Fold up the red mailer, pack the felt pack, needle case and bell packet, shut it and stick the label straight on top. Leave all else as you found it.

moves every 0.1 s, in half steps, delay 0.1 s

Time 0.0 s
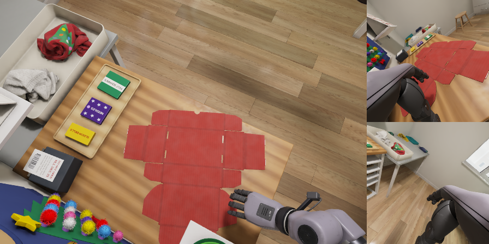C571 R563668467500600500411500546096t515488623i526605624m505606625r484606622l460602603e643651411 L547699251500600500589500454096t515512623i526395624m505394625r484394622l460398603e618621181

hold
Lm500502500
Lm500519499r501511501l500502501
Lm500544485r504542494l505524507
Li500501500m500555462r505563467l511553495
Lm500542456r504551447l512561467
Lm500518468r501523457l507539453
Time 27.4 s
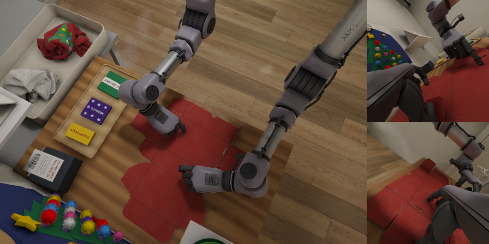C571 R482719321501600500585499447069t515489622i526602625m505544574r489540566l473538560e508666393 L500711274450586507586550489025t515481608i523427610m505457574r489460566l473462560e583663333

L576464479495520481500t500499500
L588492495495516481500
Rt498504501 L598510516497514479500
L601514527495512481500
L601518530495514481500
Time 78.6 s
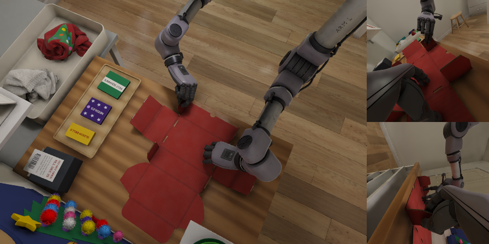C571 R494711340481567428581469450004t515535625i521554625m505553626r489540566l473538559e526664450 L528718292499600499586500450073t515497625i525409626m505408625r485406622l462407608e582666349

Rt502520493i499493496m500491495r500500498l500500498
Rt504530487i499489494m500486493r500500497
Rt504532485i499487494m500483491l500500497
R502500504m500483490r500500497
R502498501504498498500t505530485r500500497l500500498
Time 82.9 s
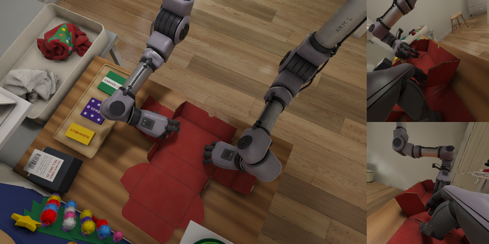C571 R483715322546587519580469449027t516526624i522568625m505568625r489540565l473538558e487658383 L528718292499600499586500450074t515497625i525409626m505408625r485406622l462407608e582666349

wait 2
R501500503
R501498503
R501494503
R493480500
R482464498
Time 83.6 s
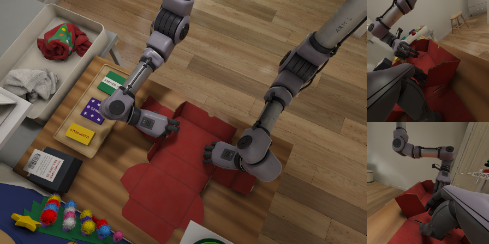C571 R483714322546587519580469449027t515526624i522568625m505568625r489540566l473538560e487658383 L528718292499600499586500450074t515497625i525409626m505408625r485406622l462407608e582666349

R475450491
R472446485499500502500
R475450473490504513500
R478456460481508523500
R479464442476510527500
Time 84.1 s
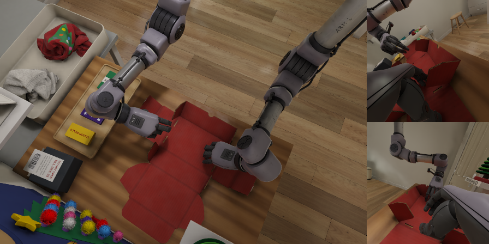C571 R476701317541590514581471449027t515526624i522568625m505568625r489540566l473538560e484657382 L528718292499600499586500450074t515497625i525409626m505408625r485406622l462407608e582666349

R479470435477510526500
R485480453484506518500
hold
hold
hold
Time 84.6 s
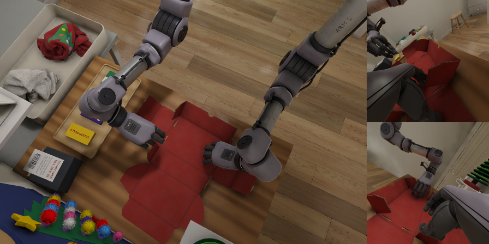C571 R471696305526597500583478448027t515526624i522568625m505568625r489540566l473538560e486656379 L528718292499600499586500450074t515497625i525409626m505408625r485406622l462407608e582666349

hold
hold
hold
R502504504
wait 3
R479506477
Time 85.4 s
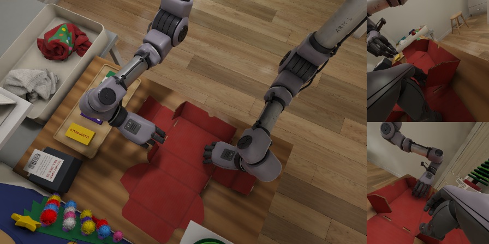C571 R472696306526597500583478448027t515526624i522568625m505568625r489540566l473538560e486656379 L528718292499600499586500450074t515497625i525409626m505408625r485406622l462407608e582666349

R457514452
R453518447
R471524468
R490532486
R500538496
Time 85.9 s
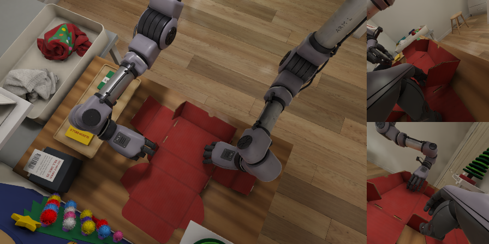C571 R463700297527596500582477448027t515526624i522568625m505568625r489540566l473538560e478644368 L528718292499600499586500450074t515497625i525409626m505408625r485406622l462407608e582666349

R513546501
R518548504
R514532504
hold
hold
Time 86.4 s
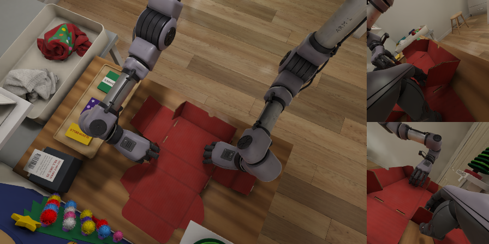C571 R466710296526596500583477448027t515526624i522568625m505568625r489540566l473538560e478641365 L528718292499600499586500450074t515497625i525409626m505408625r485406622l462407608e582666349

hold
Rt500501500i500499500m500498500
Rt500504500i500495500m500495500
hold
Rt500504500i500495500m500495500
Rt500504500i500495500m500495500
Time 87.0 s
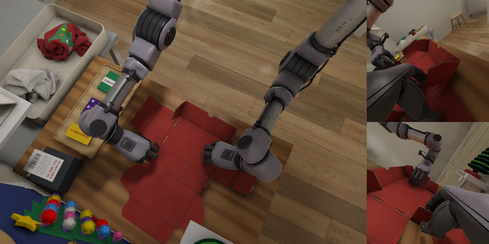C571 R466710296526597500583478448019t515530624i522564625m505563625r489540566l473538560e478641365 L528718292499600499586500450074t515497625i525409626m505408625r485406622l462407608e582666349

Ri500495500m500495500
Rt500504500i500495500m500495500
Rt500504500i500495500m500495500
Rt500504500i500495500m500495500
Rt500504500i499495500m500495500
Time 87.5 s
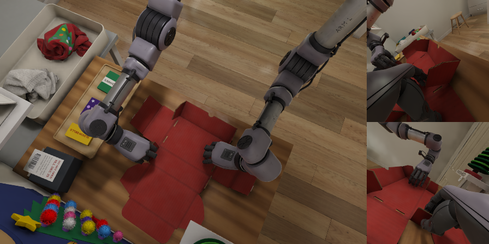C571 R466710296526596500583478448005t515536624i521556625m505555625r489540566l473538560e478641365 L528718292499600499586500450074t515497625i525409626m505408625r485406622l462407608e582666349

Rt500504500i499495500m500495500
Rt500504500
Rt501506498i500497498m500497498
Rt502519492i499491495m500491494r500500498l500500498
Rt504530485i499486493m500486491r500500497
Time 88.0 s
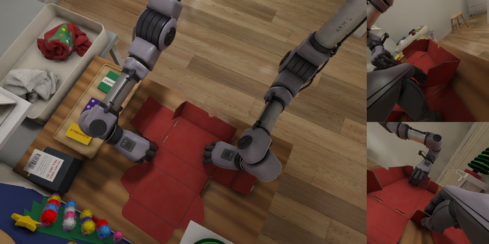C571 R466710296526596500583478448000t515538625i521552625m505552626r489540566l473538560e478641365 L528718292499600499586500450074t515497625i525409626m505408625r485406622l462407608e582666349

Rt504531484i499485493m500485491l500500497
Ri499484493m500484491r500500497
Rr500500497l500500498
R501502503497500501500l500500498
R505498508490502505500m500484490r500500497l500500498
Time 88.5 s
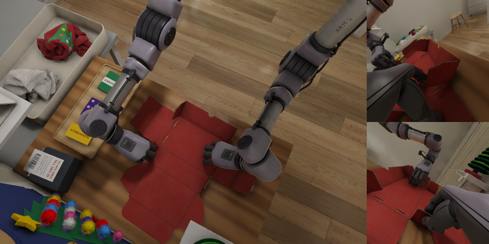C571 R466710296526597499583477449000t515540623i521552625m505552625r489540561l473538556e478641365 L528718292499600499586500450074t515497625i525409626m505408625r485406622l462407608e582666349

R508496514481506512500
R512494519474508515500r500501497l500501498
R515492521470508519500
R517492525466510521500
R520494529463510522500r500501499l500501498
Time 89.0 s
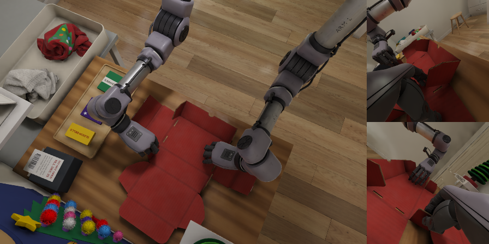C571 R468708299513597479583478448000t514540623i521551625m505552625r488541557l473539553e487656379 L528718292499600500586500450074t515497625i525409626m505408625r485406622l462407608e582666349

R522496530460510522500
R523498528460510522500
R521500527460510522500t506529485r500501499l500501499
R518502528467510519500
R519504526477508514500
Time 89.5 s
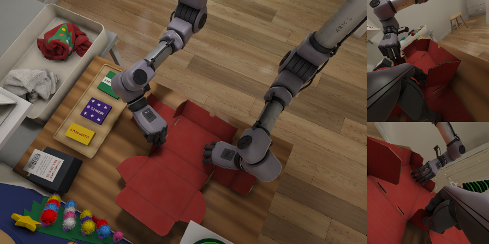C571 R472707304491585448583477448000t514540623i521551625m505553626r488542556l472540551e502668401 L528718292500600500586500449074t514497625i525409626m505408625r485406622l462407608e582666349

R517508525485504509500
R517510522
R514514523497500501500m500482489
R516518524
R516522527
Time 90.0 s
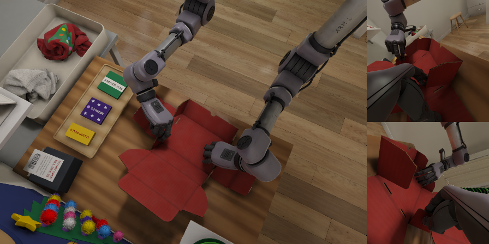C571 R475708308484578440583477448000t513540623i521551625m505553626r488543556l472540551e509670411 L528718292500600499586500449075t515497625i525408626m505407625r485406622l462407608e582666349

R517528525
R516532524
R514534523t509529486m500482489
R514538523
R512538519t507528486m500483490
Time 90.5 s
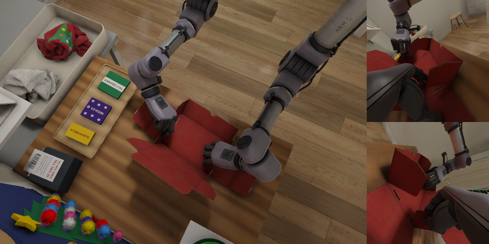C571 R477710313484578439583477449000t512541623i521552625m505553625r488543556l472540551e512671416 L528718292499600499586500449075t515497625i525408626m505407625r485406622l462407608e582666349

R506532513
R503524507503500499500
hold
hold
hold
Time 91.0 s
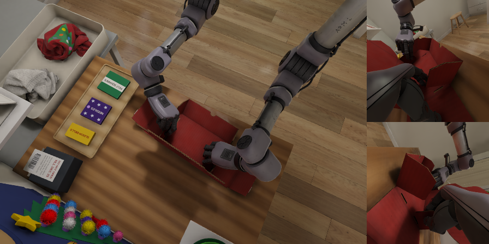C571 R479713315484578439583477449000t511542622i521552625m505554625r488543556l472540551e513671418 L528718292499600499586500449075t514497625i525408626m505407625r485406622l462407608e582666349

R500512500t508525488i499485493m500484491 L509500508503502502500
R500510500t507520491i499487494m500486493 L508478510505504503500
R500510500t506516493i499489495m500488494 L505456508506506506500
R498506499t506514495i499491496m500489495 L500444504503506507500t500502500i500499500
Rt506513496m500490496 L503446507501506510500
Rt505512496i499493497m500491496 L507448511498504515500t500501500
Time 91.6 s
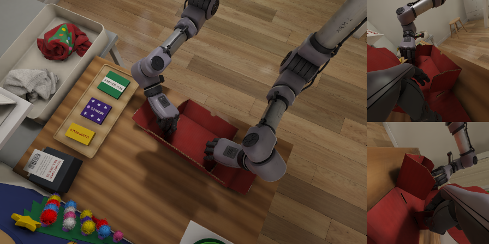C571 R479713315484578440583477449000t512541623i521552625m505554626r488543556l472540551e513671418 L529711293496600502584504446077t515499625i525407626m505407626r485406622l462407608e583667349

Rt505511497 L511448512497502517500m500499500
Rt505510497i499494498m500492496 L513450513497502517500
L517452515497502517500
L517456515496502514500
Rt504510497 L511472512499500509500
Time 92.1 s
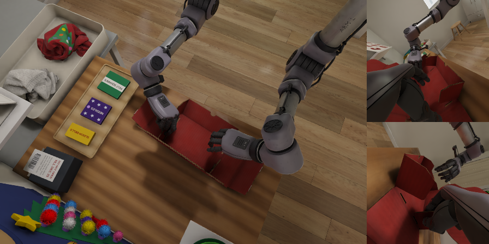C571 R479713315484578440583477449000t512540623i521552625m505554626r488543556l472540551e513671418 L531697296482598499582514444079t515500625i525407626m505406626r485406622l462407608e589668352

L504490505500500504500
Rt504509497i500495498m500493497
hold
hold
hold
L498502499
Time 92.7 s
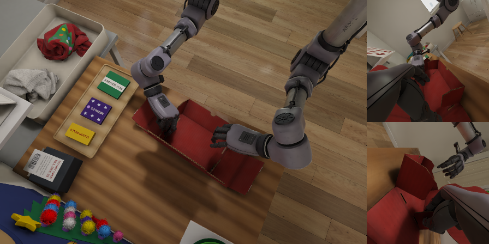C571 R479713315484578440583477449000t512540623i521552625m505554626r488543556l472540551e513671418 L533694298478597498581517443079t515500625i525407626m505406626r485406622l462407608e592669353

L498502496
hold
L500500500
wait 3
Lt500503500i500496500m500498500r501507499l500502501
Lt500507500i500495501m500494500r503533490l504520503
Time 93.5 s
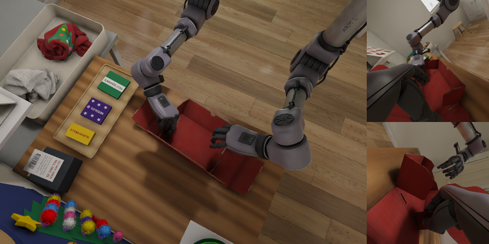C571 R479713315484578440583477449000t513540623i521552625m505554626r488543556l472540551e513671418 L532694297478597498581517444079t515500625i525407626m505406626r485406622l462407608e592669352

Lt500509499i501490499m500490500r504551467l509546492
Lt500509498i501494499m500490499r503543451l510553465
Li501494498r501520457l506533453
Lr500504477l501510464
Li500498500r500500492l499498484
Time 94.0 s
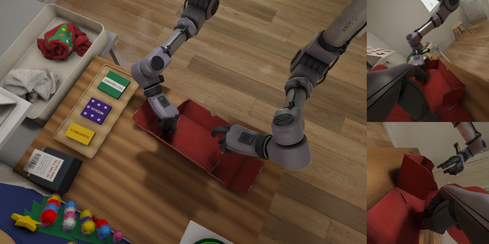C571 R479713315484578440583477449000t513540623i521552625m505554626r488543556l472540551e513671418 L532694297478597498581517444096t515511623i526397625m505395625r489460575l474464578e592669352

Lr500500497l500499494
Rt503509497 Ll500500496
Ll500500498
hold
hold
